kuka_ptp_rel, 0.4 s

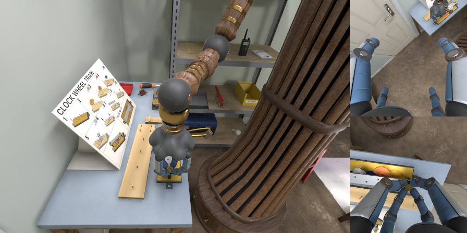R joints -7 25 -41 77 16 -96 13, 582 111 75, 0 0 -100, 82 57 0, 17, tips 0 -18 179, 19 0 179, 0 19 179, -18 0 179. L joints 101 51 -46 132 84 -115 87, 427 566 582, 49 -16 -86, -27 -96 2, 195, tips 0 110 179, 110 0 179, 0 -110 179, -110 0 179. Torso joints 574. Camera 720 447 575, -31 -73 -61, -94 35 6

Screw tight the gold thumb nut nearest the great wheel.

R: PTP_REL {A1 -6.03, A2 -1.65, A3 9.51, A4 -0.14, A5 -3.98, A6 -0.76, A7 41.51}
R: GRIP(2.5)
